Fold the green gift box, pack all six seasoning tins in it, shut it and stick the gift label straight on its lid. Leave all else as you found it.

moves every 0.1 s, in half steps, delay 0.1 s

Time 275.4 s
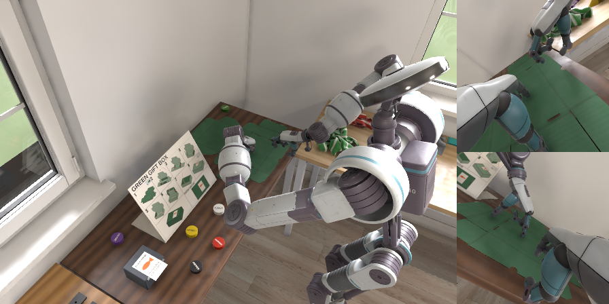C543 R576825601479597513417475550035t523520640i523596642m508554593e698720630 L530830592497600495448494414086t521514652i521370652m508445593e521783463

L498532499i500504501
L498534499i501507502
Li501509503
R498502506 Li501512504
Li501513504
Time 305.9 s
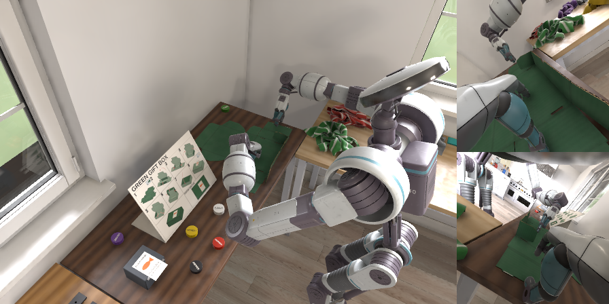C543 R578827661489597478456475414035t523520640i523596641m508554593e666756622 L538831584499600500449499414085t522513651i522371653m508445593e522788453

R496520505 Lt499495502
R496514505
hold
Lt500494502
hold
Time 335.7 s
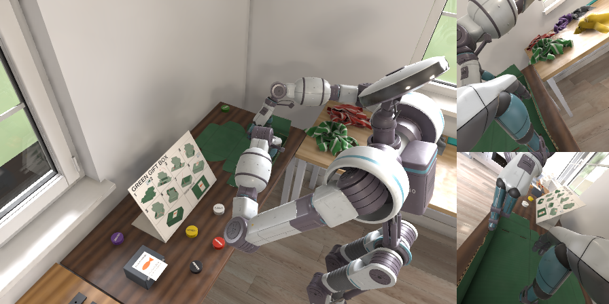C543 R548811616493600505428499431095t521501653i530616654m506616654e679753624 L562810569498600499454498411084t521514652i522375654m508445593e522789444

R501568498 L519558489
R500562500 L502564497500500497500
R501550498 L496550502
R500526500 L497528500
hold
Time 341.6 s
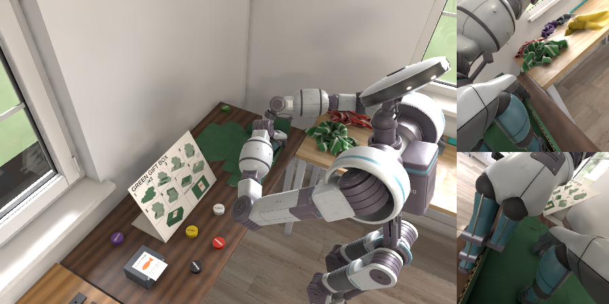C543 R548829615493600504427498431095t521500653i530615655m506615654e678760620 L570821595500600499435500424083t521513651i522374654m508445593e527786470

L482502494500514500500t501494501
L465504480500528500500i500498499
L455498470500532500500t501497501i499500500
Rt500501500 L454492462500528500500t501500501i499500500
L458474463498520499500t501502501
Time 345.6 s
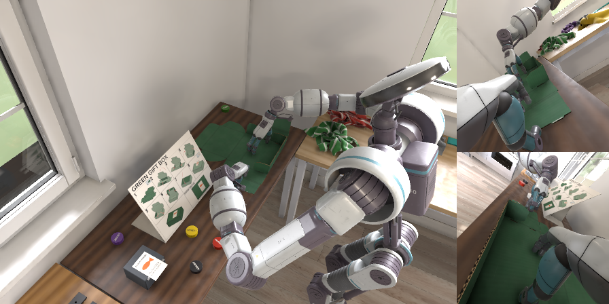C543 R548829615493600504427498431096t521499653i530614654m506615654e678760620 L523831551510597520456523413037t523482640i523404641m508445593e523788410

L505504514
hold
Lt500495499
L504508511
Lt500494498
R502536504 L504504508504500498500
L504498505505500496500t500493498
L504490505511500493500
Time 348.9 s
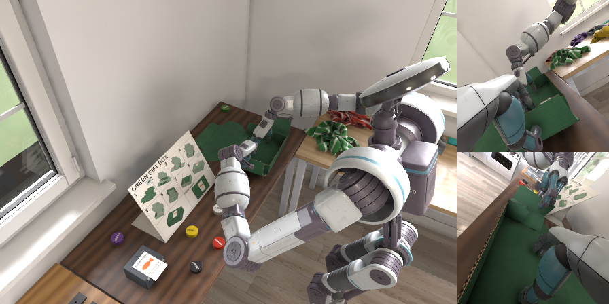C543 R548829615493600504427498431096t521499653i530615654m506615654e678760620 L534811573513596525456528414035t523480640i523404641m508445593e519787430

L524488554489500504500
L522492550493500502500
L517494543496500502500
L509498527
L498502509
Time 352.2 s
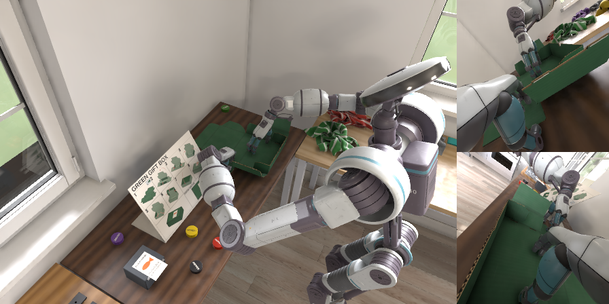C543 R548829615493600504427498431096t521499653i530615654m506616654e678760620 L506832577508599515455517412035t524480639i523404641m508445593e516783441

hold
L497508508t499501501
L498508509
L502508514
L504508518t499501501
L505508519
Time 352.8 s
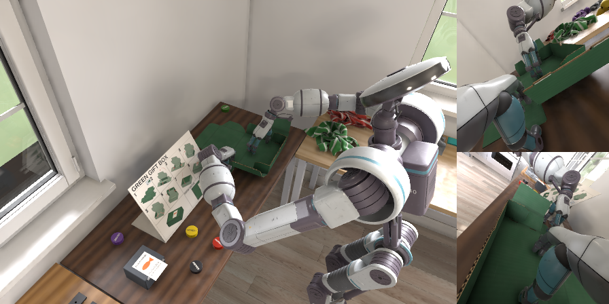C543 R548829615493600504427498431096t521499653i530615654m506616654e678760620 L507832579508599515455517412036t523481640i523404641m508445593e517783443

L504508518
Lt499500500
hold
Lt499497499
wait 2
L503506510t499496499
L503502510
L501496511
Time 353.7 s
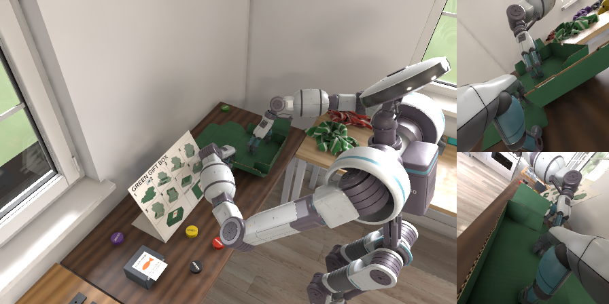C543 R548829615493600504427498431096t521499653i530614654m506616654e678760620 L507832580507599515455516412037t523482641i523404641m508445593e517783444

L501488511504500498500
L501480511t499495498
L504478511502502497500
L503486512502502497500t499494498
hold
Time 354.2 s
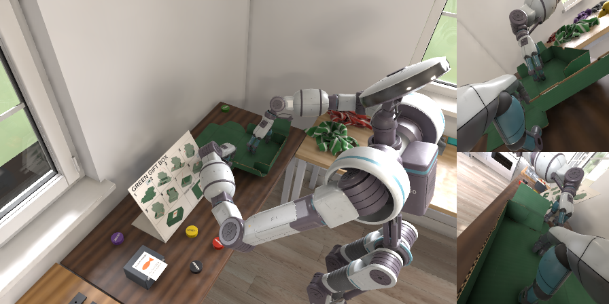C543 R548829615493600504427498431096t521499653i530614654m506616654e678760620 L507827580508598516455518413037t523482641i523404641m508445593e516783443

L503506510
Lt499494497
L503502512
L508486522
L516468532500500500500
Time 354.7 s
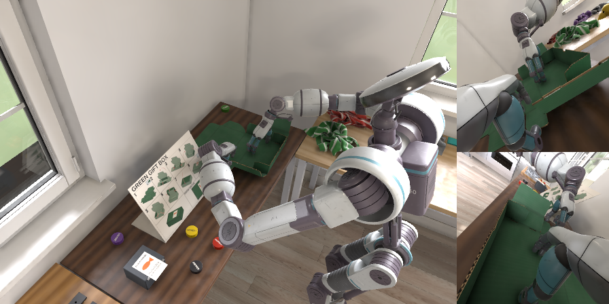C543 R548829615493600504427497431096t521498653i530614654m506616654e678760620 L508825581508598517455518413036t523481640i523404641m508445593e515782444

L523464546493500502500
L530470556486500505500t500494498
L532482563485502506500
L530492563488502506500t501497500
L529504560t501499501
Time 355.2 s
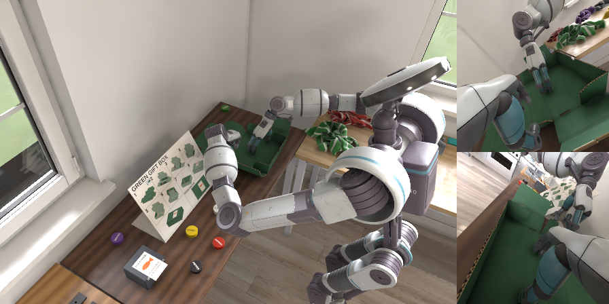C543 R548829615493600504427498432096t521499653i529614654m506616654e678760620 L513816591503600507454508411032t522476637i523404641m508445593e513776455

L526514558t502500502
L523524553509500495500t501502502
L519530547516500492500
L516544538515498494500t499502501
L515548537511498496500t500502501e525520514
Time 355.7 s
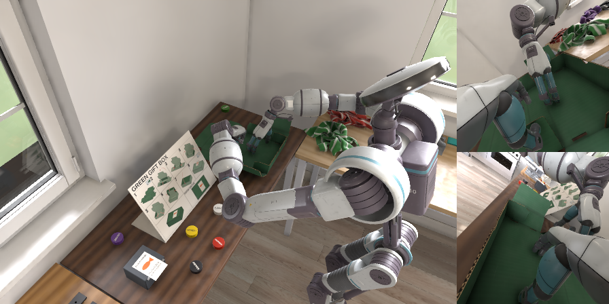C543 R548829615493600504427498432096t521499653i530614654m506616654e678760620 L521822606507599513455515412033t523478639i523404641m508445593e520779468

L511550529
L505546519t499502500
L501532508
L496512505t501499496i501502497
L491500505t502495494i502505494
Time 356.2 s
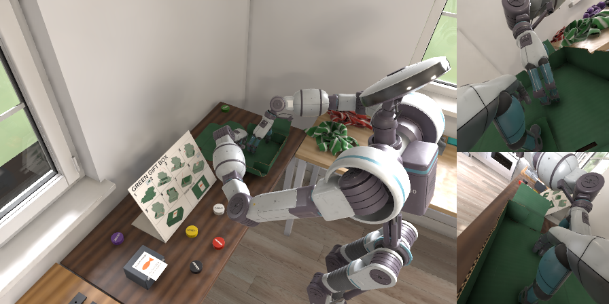C543 R548829615493600504427498432096t521499653i530614654m506616654e678760620 L523830610508599515455517412034t523479639i523405640m508445593e523782471

L485492509497500500500
L486484502493500502500t501496497i501504497
L487480490492500504500t500498499i500503499
L485484481489500504500i500505500
L481490475488500506500t500498500i500505500
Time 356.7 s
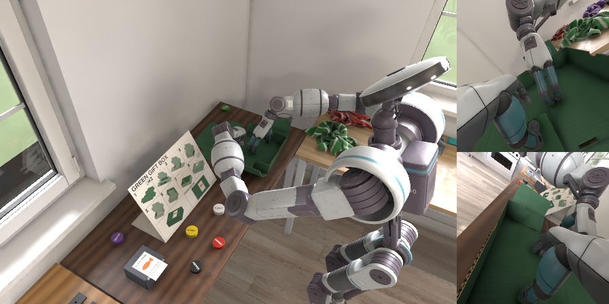C543 R548829615493600504427498432096t521499653i530614654m506616654e678760620 L520825608505599511455512412026t524474633i525411635m508445593e521779471

L480496474486502505500t500496500i500505500
L479504471486502505500t500495500i501505500
L481506473485500506500t500496500i501505500
L481506473487500507500t500497500i501505500
L483504477489500504500t500497500i500505500
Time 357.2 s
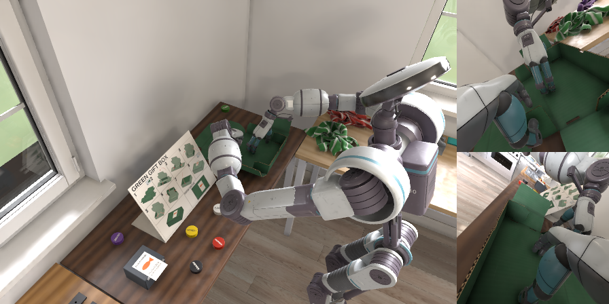C543 R548829615493600504427498432096t521499653i530614654m506616654e678760620 L515824599499600499454499411016t524469633i526419635m508445593e516775468

L484508478490500503500t500497500i500505500
L485510483492500504500t500496500i500505500
L488510486493500502500t500496500i501505500
L490506490t500496500i501505500
L491506493t500496499i501505500
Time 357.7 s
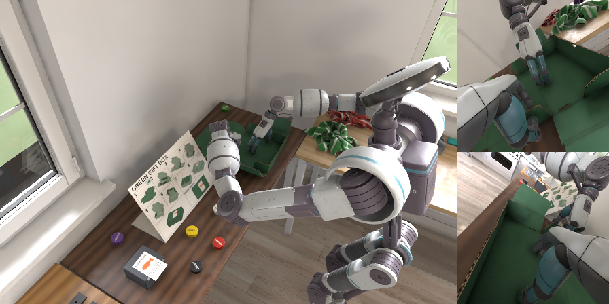C543 R548829615493600504427498432096t521499653i530614654m506616654e678760620 L512824593496600492455491411006t524463634i527427635m508445593e514773465

L492504497t500496499i500505500
L492502501t500496500i500505500
L490502503t500496500i500505500
L490502503t500495500
L492502501t500499499i500501499
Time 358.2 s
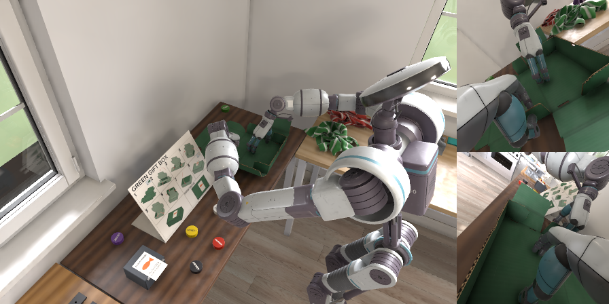C543 R548829615493600504427498432096t521499653i530614654m506616654e678760620 L510824592496600492455491411000t524458633i528435636m508445593e513773465

L492502501t500496497i501503497m500500497
L493502502t501491495i502508495m500501496
Lt501488494i502511494
L495502504m500500496
Lt501487494i501512493m500500496
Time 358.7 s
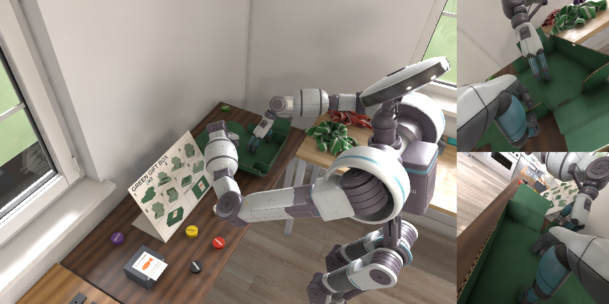C543 R548829615493600504427498432096t521499653i530614654m506616654e678760620 L509824591496600493455492411000t525456632i530436635m508446590e513772464

L496504502m500500496
Lm500500496
Lm501500496
L496504502
L505496496m500500496
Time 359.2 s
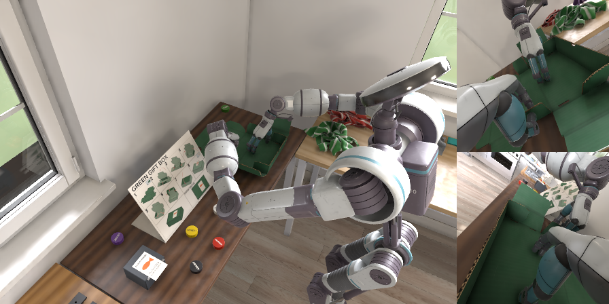C543 R548829615493600504427498432096t521499653i530614654m506616654e678760620 L510823592496600493454492411000t524455633i528436635m509445583e513773464

L516490489
L528488484e491498478
L535490481t501488494m500499498
L539494479
L542498479
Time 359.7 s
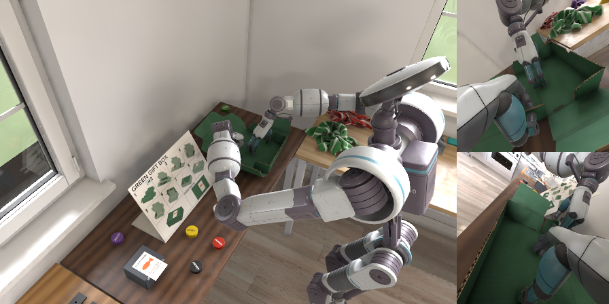C543 R548829615493600504427498431096t521499653i531614654m506616654e678760620 L517820587496600493455492411000t524455633i528435636m509445579e512773459

L542506479
R502534501 L540512481
L540520481
L539526482
L535532481
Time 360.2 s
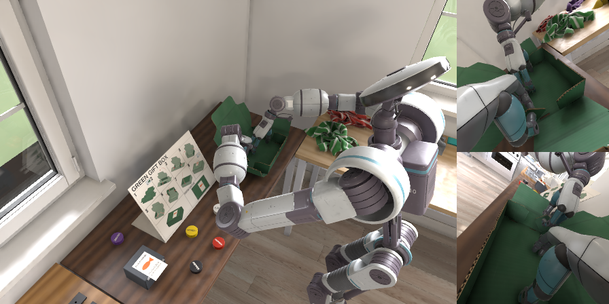C543 R548829615493600504427498431096t521499653i531614654m506616654e678760620 L526822583496600493455492411000t524455633i528435635m509444578e513776455

L532536484
L525538487
L520536490
L512528494
hold
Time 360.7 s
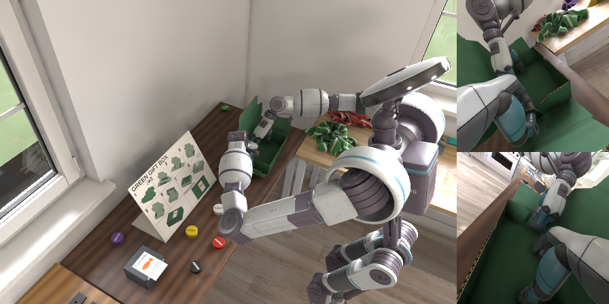C543 R548829615493600504427498431096t521499653i530614654m506616654e678760620 L533828579495600493455492411000t523455633i528436635m509443576e516781450

hold
hold
Re501490506
Re498472516
R502534504e497466518
Re495466516
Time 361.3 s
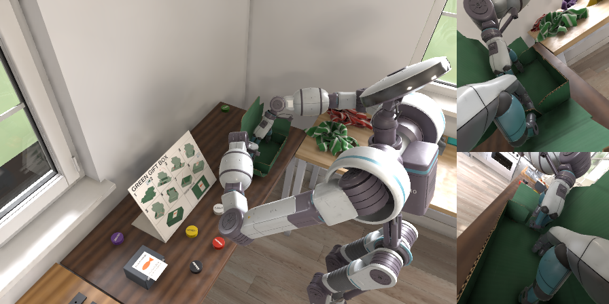C543 R548829615493600504427498431096t520499653i530614654m506616654e678754623 L533828579495600493455492411000t523455633i528436635m509444576e515781450

Re492464517
Re491466515
Re490466513
Re489468511
Re487468510 Lt505488494
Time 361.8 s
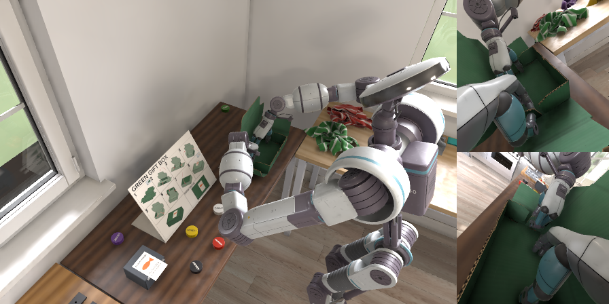C543 R548829615493600504427498431096t520499653i530615654m506616654e676745627 L533828579495600493454492411000t523455633i528436635m509444576e515781450

R502534504e485468509
Re484468511
Re485470509
hold
hold
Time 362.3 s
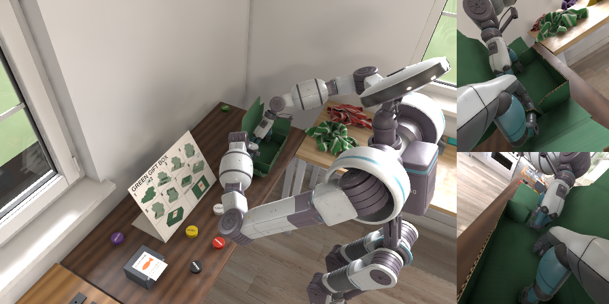C543 R548829615493600504427498431096t520499653i530615654m506616654e673734631 L533828579495600493454492411000t523455633i528436635m509443576e515781450

hold
R504504505e504490501 L498512503
R505476504500504500500e515478504 L495510506
R507454501493514502500e531474506 L494508505
R515446494486524502500t501500500
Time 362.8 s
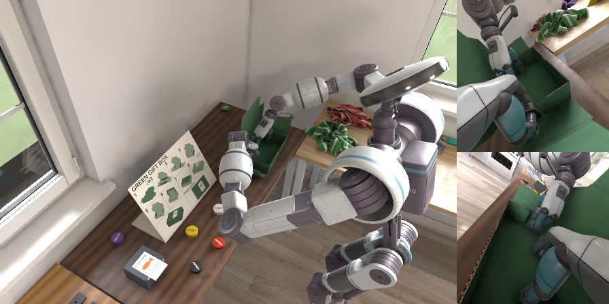C543 R549827615493600504427498432095t521501653i529616654m506616654e674731631 L533828580495600493454491411000t524455633i528436635m509444576e515781451

R520450493482530501500 L501510496500500503500
R519450495480530500500 L502510497504500508500
R520460497480530500500 L504510498504500511500
R518468499479530501500 L502510497506500512500
R522474502480528503500 L501510498506500512500
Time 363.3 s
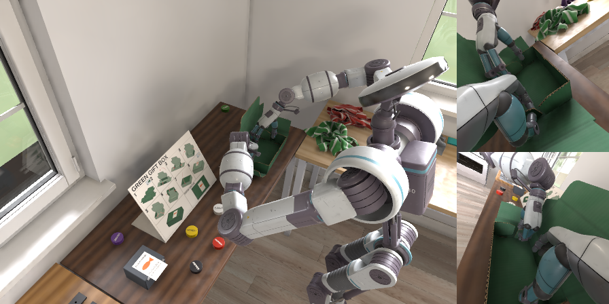C543 R554812613492599490412488454095t521501653i530616655m506616654e686725632 L532828580490599496455492411000t524455633i528436635m509444577e515781450

R522480504480528503500e543486493 L502508497506500512500
R522486507479530501500 L501508498506500512500
R523490510480530500500 L501506498504500511500
R525498507480530500500 L502510497502498507500t503491496i502508495
R524496511480530503500 Lt503490496i502509495
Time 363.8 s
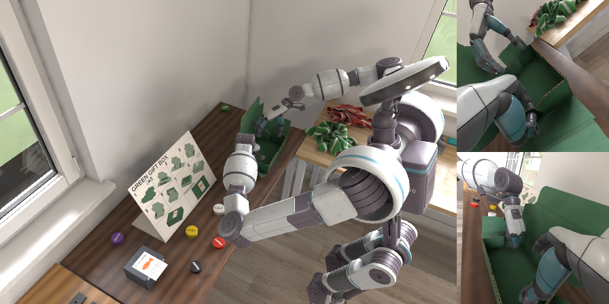C543 R559806614486596475403481483095t521501653i530616655m506616654e698722630 L532828581479598502455492411000t524455633i528436635m509444578e516782447

R526498512480530503500 L501506498499500502500t503489495i501511493
R524498511482528501500 Lt502487494i500513491
R526500512482528501500
R525500514480530503500 Li501512492
R526500512479530501500 Li502511492
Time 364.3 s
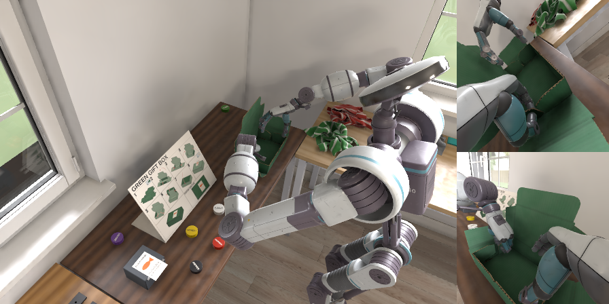C543 R565804617476590463403479514095t521501653i530616655m506616654e709720627 L532828580478598502456492410000t525455633i528437635m509444578e516782446

R523500510482528501500
R514500505490518500500
L501506498
R499502502
hold
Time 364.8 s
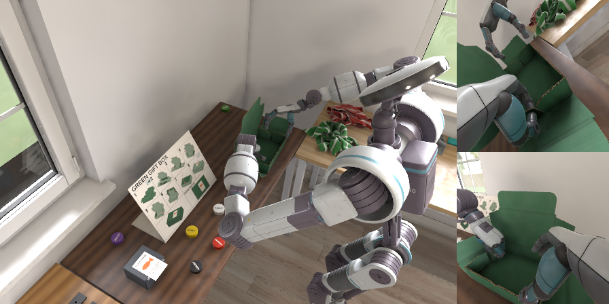C543 R570803619467584457408482535095t521501653i530616655m506616654e716718625 L532828580478597502456492410000t525455633i529437635m509444578e516782447

hold
R500502500t500494500i500508498m500503499
Rt498481497i500523491m500516495
Rt501469489i500530486m500531487
Rt502465481i500533480m500532484
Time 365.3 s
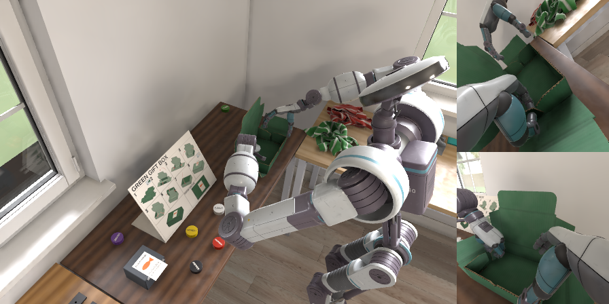C543 R569803619467584457408482534119t520488652i530631649m506626651e716718625 L532828580478597502456492410000t525455633i529437634m509444578e516782447

Rt500475482m500527484
Rt499485487i500513490m500516489
hold
Rt500498496m500503497
hold
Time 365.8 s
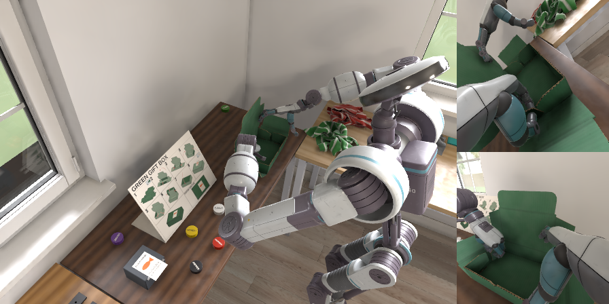C543 R569803619467584457408482534119t521455630i530660631m506660632e716718625 L532828580478597502456492410000t525455633i529437634m509444578e516782447

R499502502497502500500t500502501i500498502m500498502 Lt503489495i501511493
R498508506494510501500t500506504i500495505m500494506 Lt503491496i501509494
R497516513489518501500t500508508i500492508m500491508e495494504 Lt502492497i500508495
R496520515486522502500t500511509i500490509m500489509e495496504 Lt502493498i500507496
R498522516486522502500t500511509i500489509m500489509e496502502 Lt502494498i501506497
R499528514486520502500t501510507i500488509m500489509e493504502 Li501505497
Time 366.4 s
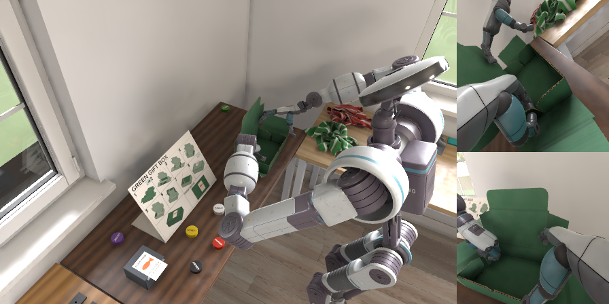C543 R569806621462581455413484546119t521464637i530652638m506651640e715718625 L532828580478597502456492411000t525456633i528436635m509444578e516782447

R499532517489518501500m500494505e492510501
R502538517492512501500t500504503i500495504m500496503 Lt502495498
R506540512497506500500t500503501i500496502m500497502
R505540504t500503502m500497502
R497528500t500500501i500497501m500498501 Li501504498
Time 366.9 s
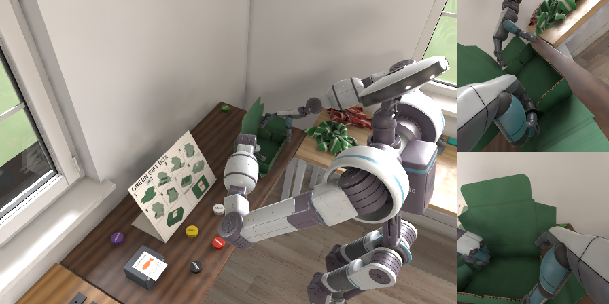C543 R569815625455576453419488558119t522476646i529639648m506641648e714723625 L532828580478597502456492411000t525456633i528436634m509444578e516782447

R498530493t500498498i500497502m499496502
R496522495t500503499i500495502m500495501
R498522496t500499500i500501500m501498501
R498524496t502501502
R498524496t500497499m502499500
